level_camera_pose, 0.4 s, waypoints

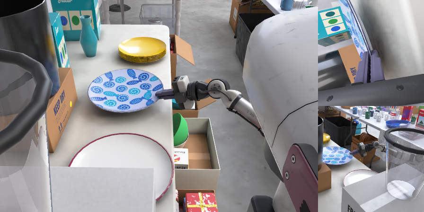R 2 582 885, -89 33 32, 31 94 -11, 2. Camera 630, 0 58 81, 100 0 0
R501645471411533532531594489002

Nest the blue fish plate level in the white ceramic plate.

R509633439408539500539592499000
